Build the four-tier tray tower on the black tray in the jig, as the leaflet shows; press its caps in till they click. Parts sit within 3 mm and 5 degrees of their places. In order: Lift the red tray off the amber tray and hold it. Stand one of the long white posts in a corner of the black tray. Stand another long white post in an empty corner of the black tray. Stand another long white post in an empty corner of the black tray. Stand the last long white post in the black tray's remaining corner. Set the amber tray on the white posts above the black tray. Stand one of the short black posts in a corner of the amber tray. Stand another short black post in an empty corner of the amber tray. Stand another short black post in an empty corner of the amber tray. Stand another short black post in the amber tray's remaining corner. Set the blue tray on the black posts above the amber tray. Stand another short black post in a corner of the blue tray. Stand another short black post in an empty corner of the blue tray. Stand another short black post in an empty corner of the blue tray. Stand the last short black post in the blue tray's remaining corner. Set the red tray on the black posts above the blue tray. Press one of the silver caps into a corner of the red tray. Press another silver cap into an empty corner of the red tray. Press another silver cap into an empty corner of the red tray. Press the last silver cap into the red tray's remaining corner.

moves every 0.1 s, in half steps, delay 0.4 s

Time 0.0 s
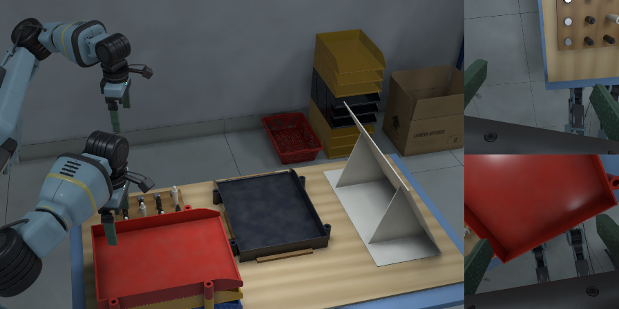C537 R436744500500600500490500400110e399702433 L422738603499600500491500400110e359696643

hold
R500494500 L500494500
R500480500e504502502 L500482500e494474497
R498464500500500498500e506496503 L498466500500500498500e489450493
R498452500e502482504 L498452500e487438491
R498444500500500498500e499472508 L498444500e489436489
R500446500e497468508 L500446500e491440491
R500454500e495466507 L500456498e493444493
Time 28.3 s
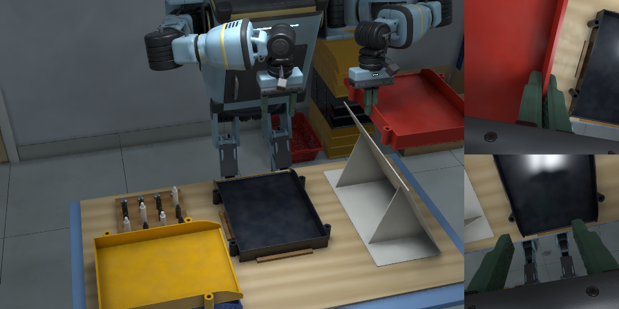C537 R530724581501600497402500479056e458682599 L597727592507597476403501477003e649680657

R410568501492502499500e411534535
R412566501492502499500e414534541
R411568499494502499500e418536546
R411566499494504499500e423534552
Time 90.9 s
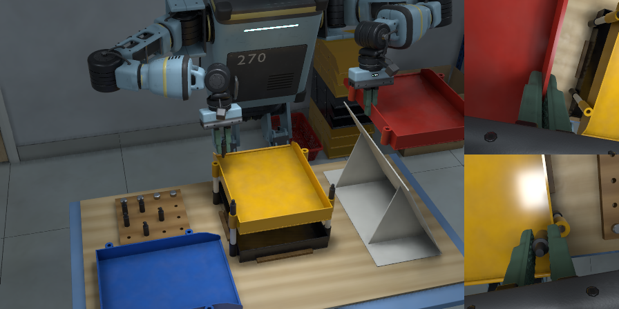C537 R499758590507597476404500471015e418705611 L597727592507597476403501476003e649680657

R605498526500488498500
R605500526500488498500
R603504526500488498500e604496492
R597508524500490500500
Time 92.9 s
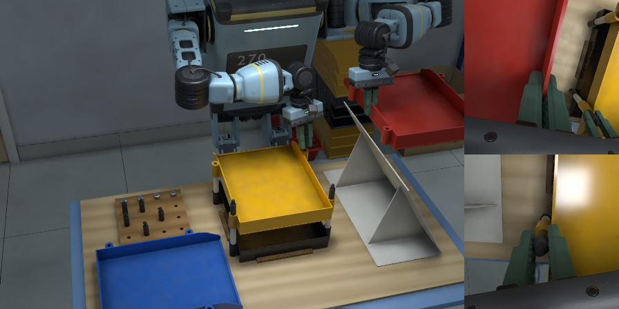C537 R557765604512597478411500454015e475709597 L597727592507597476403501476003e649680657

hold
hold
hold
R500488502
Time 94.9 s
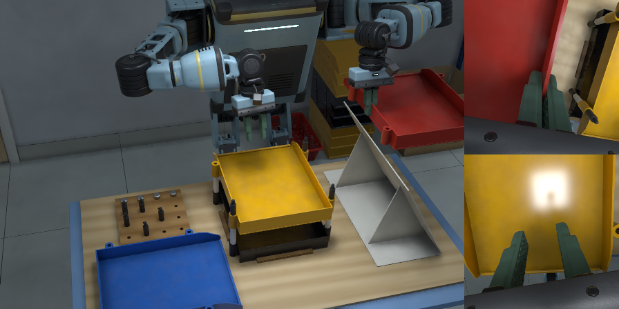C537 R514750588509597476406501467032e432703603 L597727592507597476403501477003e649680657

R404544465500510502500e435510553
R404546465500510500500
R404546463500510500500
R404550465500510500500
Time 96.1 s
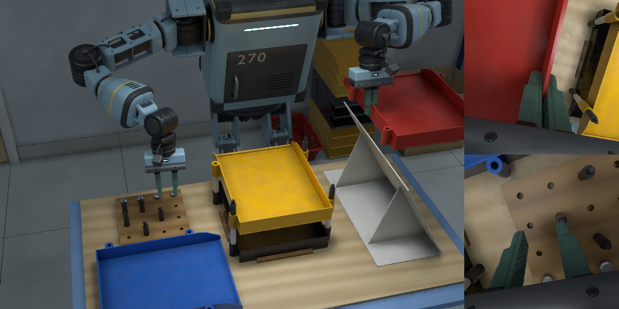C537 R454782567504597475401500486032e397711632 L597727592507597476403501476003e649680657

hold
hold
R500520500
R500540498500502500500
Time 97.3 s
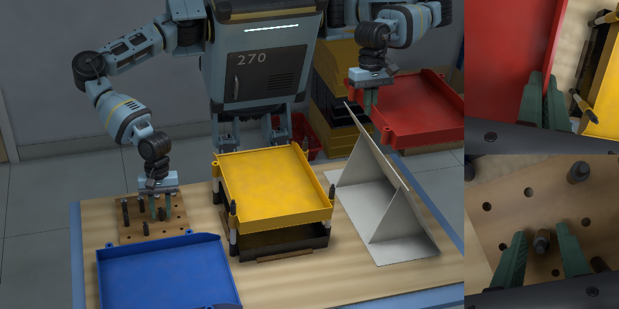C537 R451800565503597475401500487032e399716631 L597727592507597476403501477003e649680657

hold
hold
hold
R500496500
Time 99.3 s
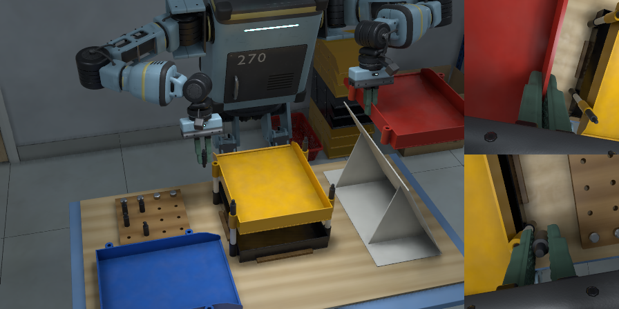C537 R486761586507597475403500474015e407707620 L597727592507597476403501476003e649680657

R500500500
hold
hold
R500508500498500500500
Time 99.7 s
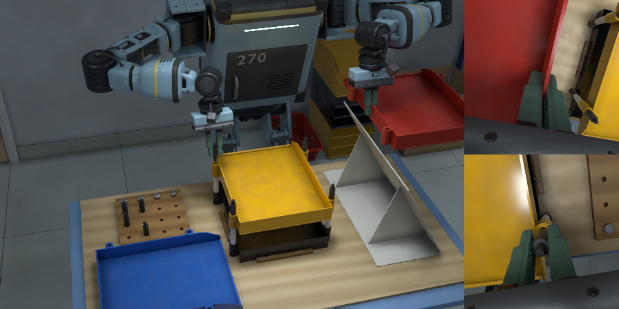C537 R490761588507597476404500473015e410708617 L597727592507597476403501477003e649680657

R500516500
R500518500
R500518500
R500520500
R500518500
R500510500
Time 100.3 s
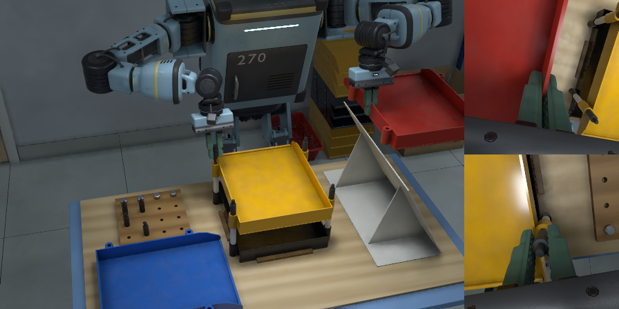C537 R490763588507597475404500473015e410709617 L597727592507597476403501477003e649680657

hold
hold
R500502500500500500517
hold
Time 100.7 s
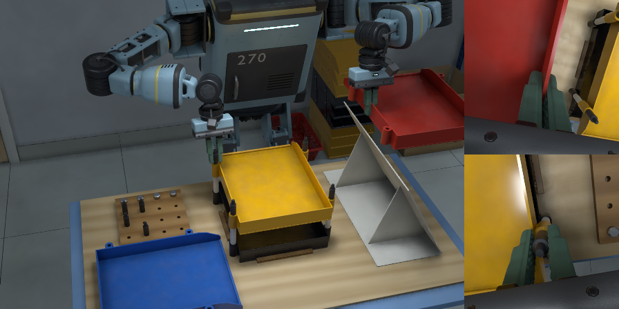C537 R490767588507597475404500473015e410710617 L597727592507597476403501476003e649680657

hold
hold
R500490500
R500472502
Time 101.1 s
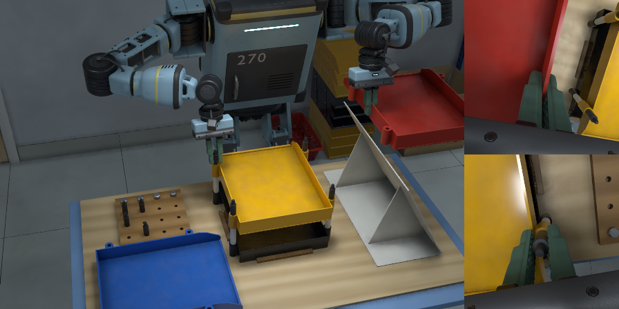C537 R490767588507597475404500473029e410711617 L597727592507597476403501476003e649680657

R498446498
R495420490
R493426487502504500500
R490456485504512500500
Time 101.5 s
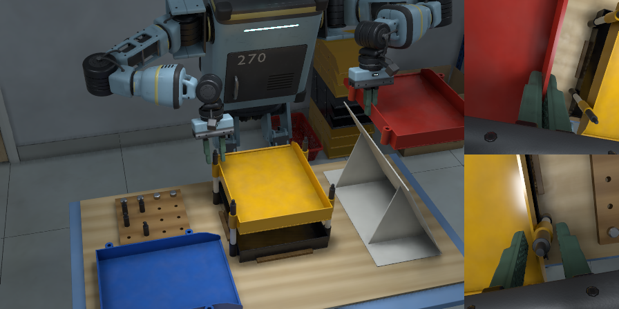C537 R490764588507597475404500473032e410710617 L597727592507597476403501477003e649680657

R488486485506518501500e504486496
R488498483506522501500
R486504479506526499500
R483512476508532499500
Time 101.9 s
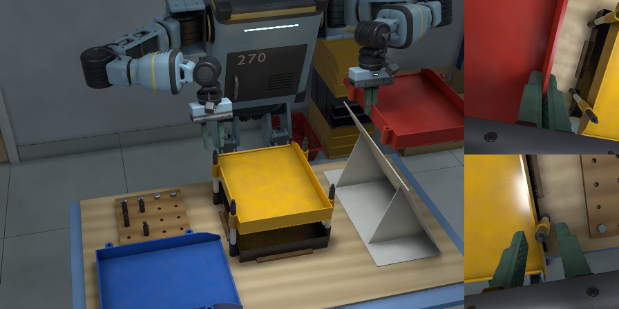C537 R489751586507597475403501475032e410705617 L597727592507597476403501477003e649680657

R481522470510534501500
R481528468510534501500
R478528466508534499500
R479528468508534499500
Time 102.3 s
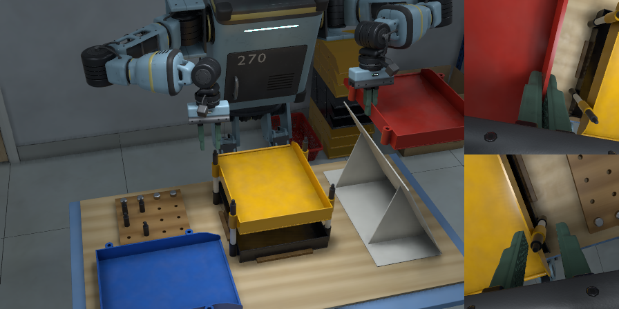C537 R486751582503598479400501494032e411703616 L597727592507597476403501476003e649680657

R481528468510534499500
R481530468508534497500
R480530466508534495500
R480528466508536495500
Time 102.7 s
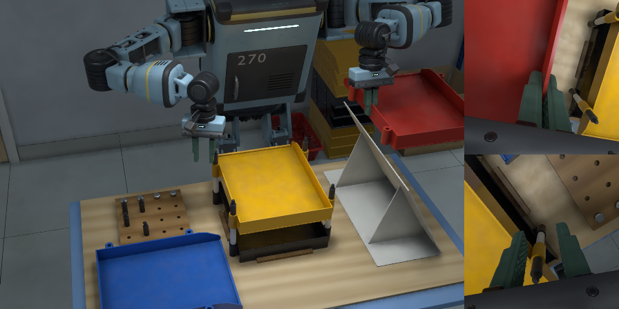C537 R482757575498599487402501520032e412705615 L597727592507597476403501476003e649680657

R483528468508536495500
R483528468508534495500
R480528466508534495500
R480528466508534495500
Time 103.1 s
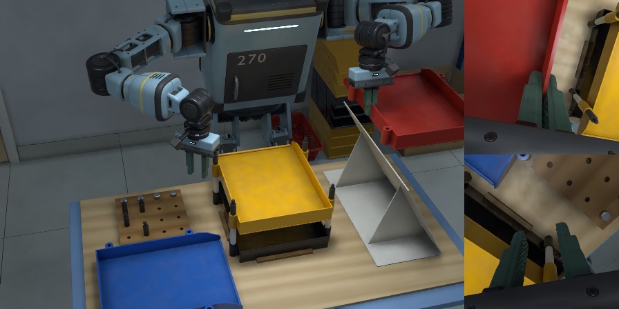C537 R477764567498600495412501548032e414709614 L597727592507597476403501476003e649680657

R482528466505534493500
R484530465505534493500e510506495
R482528466503534492500
R482526464503534492500
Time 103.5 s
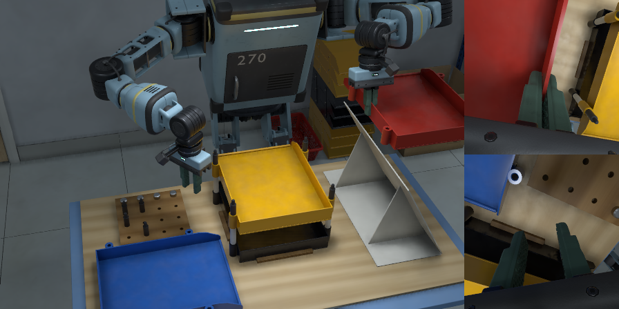C537 R473770559502600502428500569032e416712612 L597727592507597476403501476003e649680657

R484528465505534491500
R485528467503534492500
R485526471503534492500
R487526475503534492500
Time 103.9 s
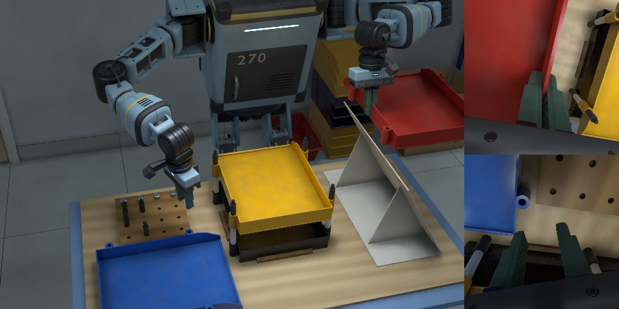C537 R470776553507600504446501584032e418713612 L597727592507597476403501476003e649680657

R492528477503524494500
R492532481502512498500
R493528489
hold
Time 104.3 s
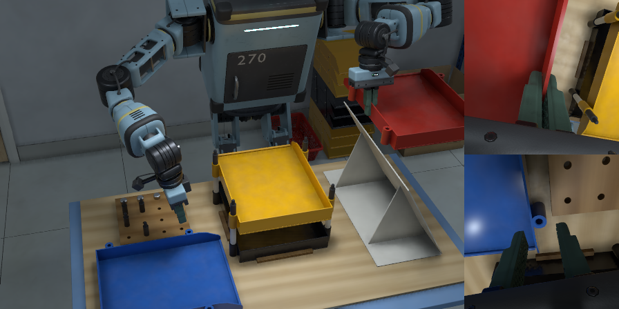C537 R466782546515599505469500595032e420716610 L597727592507597476403501476003e649680657

hold
R500500500
hold
R494504499
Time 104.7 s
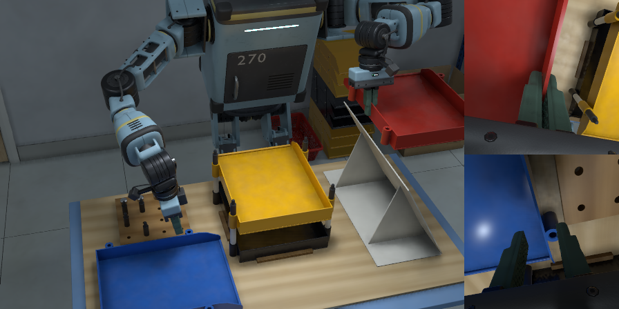C537 R465788542517598505478499597032e424720609 L597727592507597476403501476003e649680657

R480510496
R461520492
R444532485
R442544486
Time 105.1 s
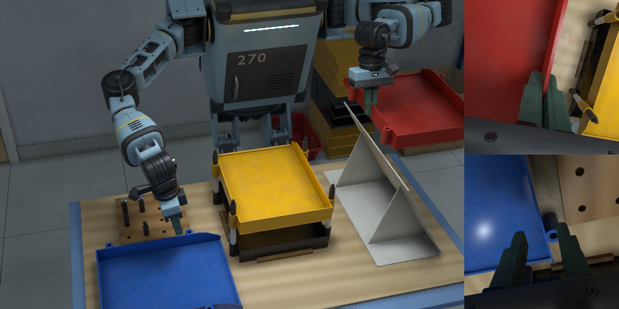C537 R465788542517598504478499597032e424720609 L597727592507597476403501477003e649680657

R455552490
R471550493498500500500
R487540495
R496526498
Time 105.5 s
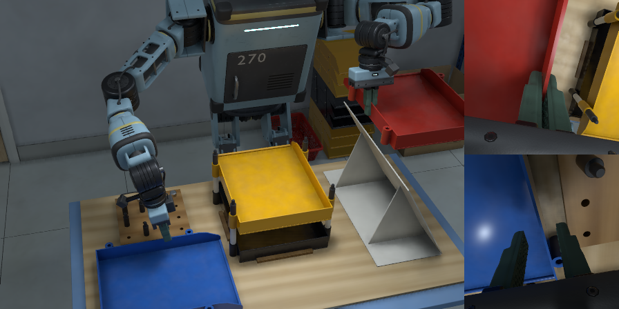C537 R455794540517598505478499597032e424722610 L597727592507597476403501476003e649680657

R500512500
hold
hold
R500500500500500500468
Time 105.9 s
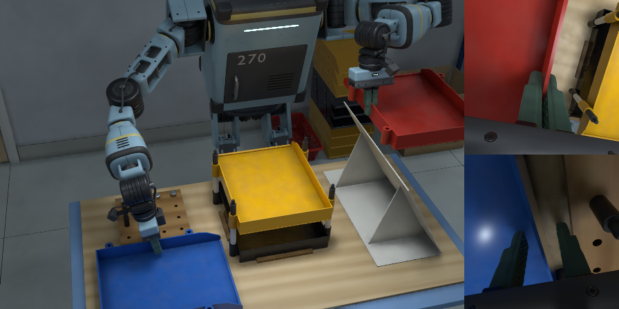C537 R450804539517598504478500597032e427727609 L597727592507597476403501476003e649680657

hold
hold
hold
hold
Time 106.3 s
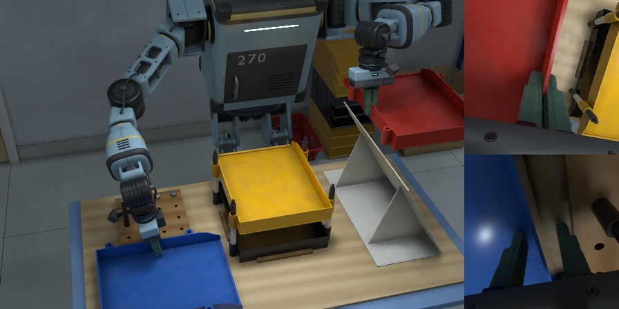C537 R450804539517598504478500597027e427727609 L597727592507597476403501477003e649680657

hold
R500488500
R500470500
R500438500
R498406500
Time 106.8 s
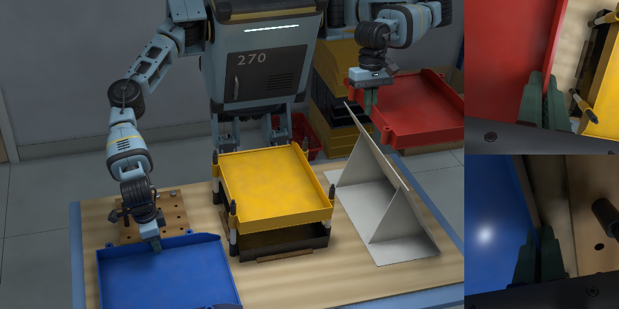C537 R450805539517598504478500597003e427727609 L597727592507597476403501476003e649680657

R496388500
R496386502
R496388504
R493388507498498498500
